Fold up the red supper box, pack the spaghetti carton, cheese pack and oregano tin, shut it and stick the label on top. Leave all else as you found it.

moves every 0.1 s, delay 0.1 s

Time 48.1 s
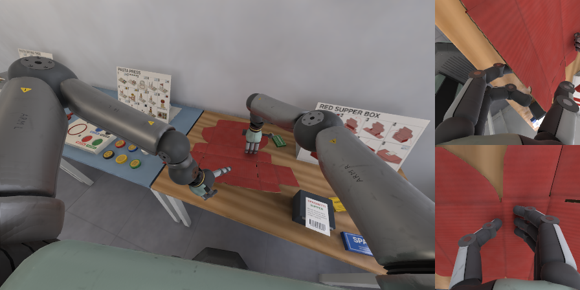C548 R548655380499600500486500401020t500481645i523519646m500519646r477519646e563559310 L498633313529593524571463559060t500599630i523504639m500522597r477500640e417535319

L506456534i500490503
Rt500499501r500499501 L506461538i500495501
L507465542i500504498
Rt500499501 L507470545500499500500i500513494
Ri500499501 L508475548e506491499
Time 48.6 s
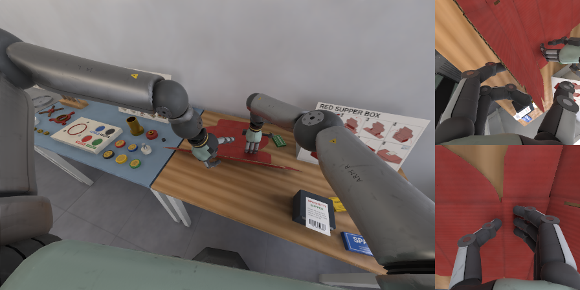C548 R548655380499600500486500401020t500481644i523518646m500518646r477518646e563559310 L501611333529593524572463559060t500599630i523494643m500522597r477500640e411521313

Rm500498501 L509481551e511493502
L509486551i500506497e514497505
Rt500499502 L506491536
Ri500499501 L503497517i500503498
Rr500500501 L499503489
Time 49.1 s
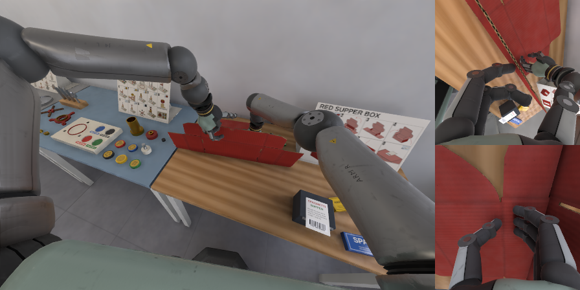C548 R548655379499600500486500401020t500481645i523518647m500518647r477518647e563559310 L504603356528593524571463560060t500599630i523504638m500522597r477500640e416518314

L496508465
Rt500497501 L494514453
Ri500498500 L494519452e491503497
L495525453
L496528457
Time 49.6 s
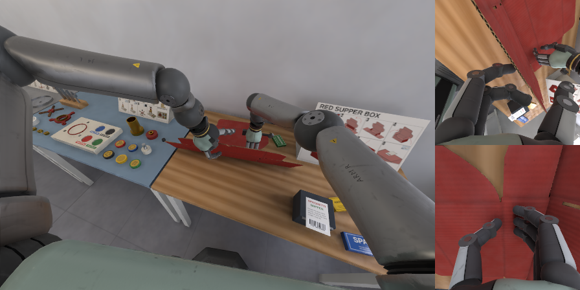C548 R548655380500600500486500401020t500481645i523518647m500518647r477518647e563559310 L501610335528593525571462559060t500599630i523504637m500522597r477500640e412520312

L496529463
L496528468
L498520479
Rt500497501 L500511490
Rr500501500 L501504497
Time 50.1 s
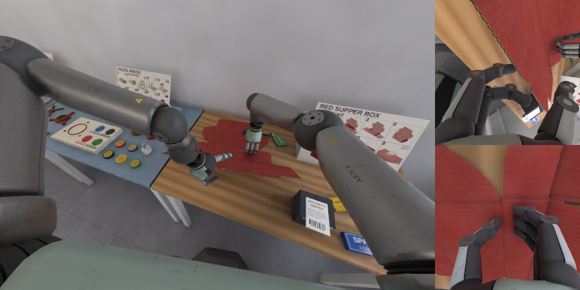C548 R548655380499600500486500401020t500481645i523518647m500518647r477517647e563559310 L499623318529593524571462560060t500599630i523505637m500522597r477500640e413526316

hold
hold
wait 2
Rm500499500 L502500502
L503501502
hold
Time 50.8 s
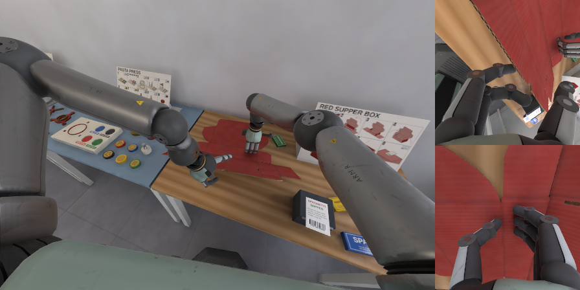C548 R548655380500600500486500401020t500480645i523518647m500518647r477518646e563559310 L499624318528593524571463560060t500599630i523505637m500522597r477500640e414527316

Rr500501501
hold
hold
R501509496500501500500r500502501 L500501500500501500500
R501503495500502500500 L498502500500502500500
R498493491500503500500t500497501i500499500 L495505500500502500500
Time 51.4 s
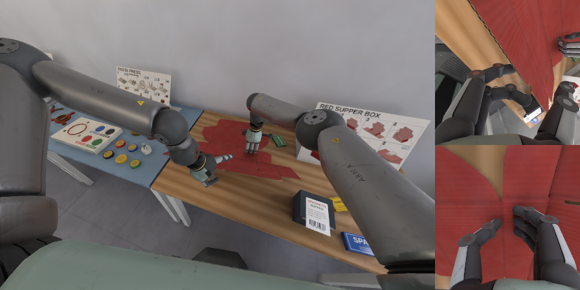C548 R548655379500600500485500401020t500480645i523517647m500517646r477517646e564558310 L499624318529593524572463559060t500599630i523505637m500522597r477500640e414527316

R492482485500505500500 L492507498500503500500e490505497
R480478477500504500500t500500499i500501500m500501500r500501500 L492507496500504500500
R471483470500502500500t500502499r500499499 L493506495501504500500
R471494469 L494507495
R474500473r500499500 L497508496
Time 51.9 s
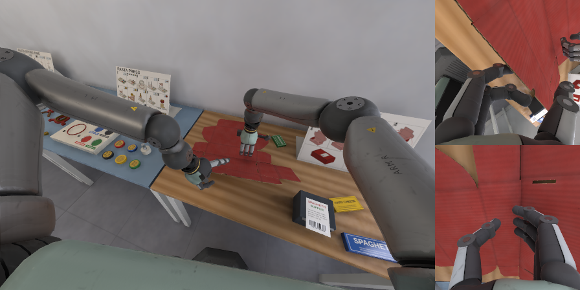C548 R538647368500600500479500402021t500479645i523517647m500518647r477519647e574550308 L495628316530593522575463554060t500599630i523505637m500522597r477500640e408530313

R484506479 L498511495
R493509486e501502501 L499515492
R497508491 L499524488
R499506493 L498532486
R500506494 L498536488e503530506
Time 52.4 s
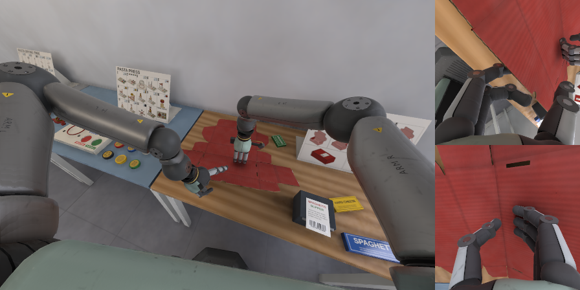C548 R531651359500600500479500402021t500480645i523518647m500518647r477518647e576550308 L493638312530593522575463555060t500599630i523506637m500522597r477500640e408536315

R500506495 L498537491e502529504
R500506496 L499531495500501500500
R500506496 L500524498
R500507497r500502500 L501514500
R500508497i500501500 L501505500
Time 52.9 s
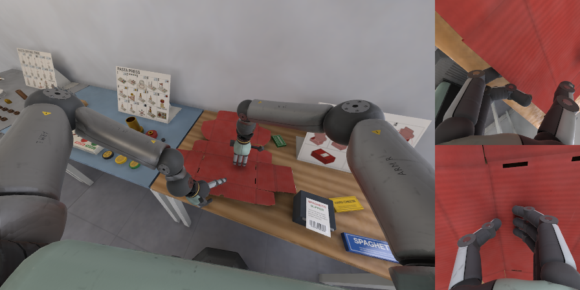C548 R531654358500600500479500402020t500480645i523517646m500517646r477516646e577552308 L493655309530593522576463554060t500599630i523505637m500522597r477500640e409550317

R500511498r500503501 L501499501
R501513498i500503501m500502501 L501497502
R501514499m500503502r500505502 L500493503500502500500
R501514499i500504502 L500489505500504500500
Ri500505503m500504503r500506503 L501485508500506500500
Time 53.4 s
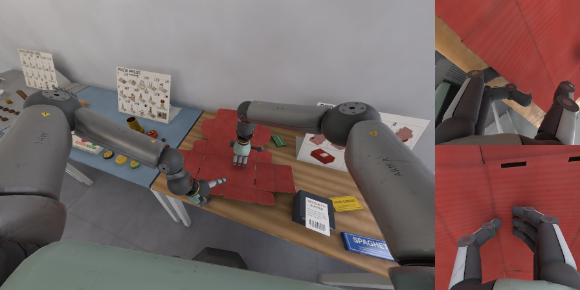C548 R531655359500600499479499402018t500480645i523516645m500516645r477515645e577553309 L493654311531593521576463553060t500599630i523502639m500522597r477500640e409551318

Rm500505503r500507503 L501483511500508501500
Ri500506503 L501482515500509501500
Ri500507504m500506504r500508504 L501483519501511500500
Rm500507504r500509504 L501485522500513500500
Ri500508504r500511504 L502487523500514501500
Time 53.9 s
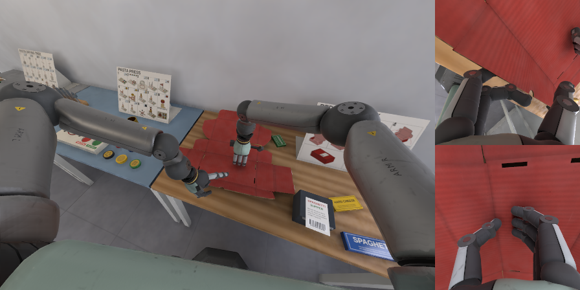C548 R531654359500600499479499402017t500480645i523515645m500515645r477514645e576553309 L493646317533593515585463539060t500599630i523496642m500522597r477500640e404545315

Ri500509504m500509505r500512505 L502490525500515504500e507485502
Ri500509504m500510505r500513505 L500493526499515506500
Ri500510504r500514505 L498496525499514509500
Ri500510504m500511504 L496498524499513512500
Rm500511504r500514504 L496500520499511514500
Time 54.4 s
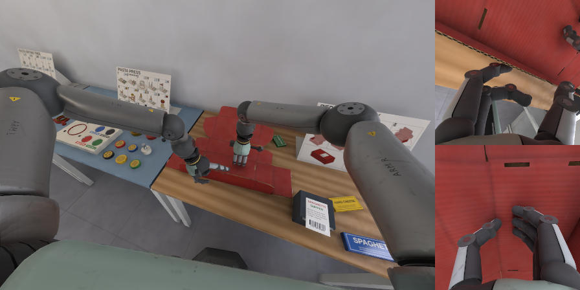C548 R531655360500600500479500402017t500480644i523517646m500515646r477515646e577553309 L491644328526597504595474515060t500599630i523500640m500522597r477500640e408539316

Ri500510504 L496502517499508516500
Rt500500501m500512504r500515504 L498502510498502516500
L500501504498496516500
Ri500511504m500513504r500515504 L501500499498491515500t500497503
Ri500511503r500515503 L502501495499488514500t500493506
